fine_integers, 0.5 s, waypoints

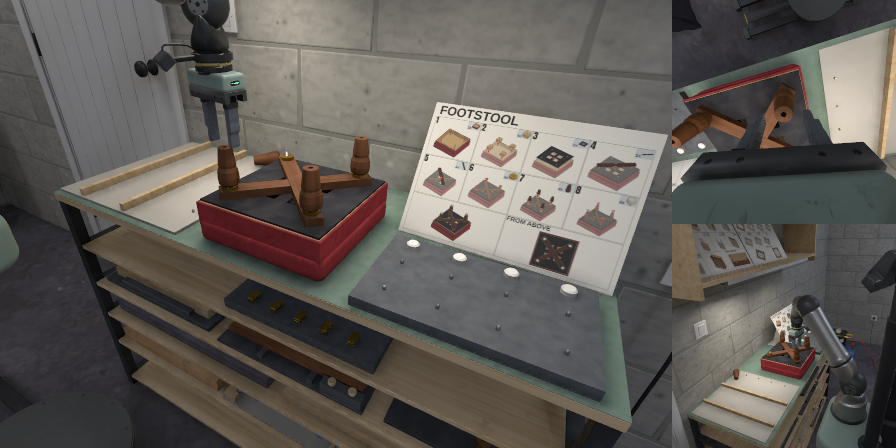R 432 -323 225, 0 -1 -100, 18 98 -1, 54. Base. Camera -89 -864 457, 75 42 -51, 49 -87 2
43223,-32293,22489,2857,31274,-112,5392,0,0,0

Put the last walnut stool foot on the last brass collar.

49278,-27700,25168,-4748,32832,-608,5392,-3,-17,0
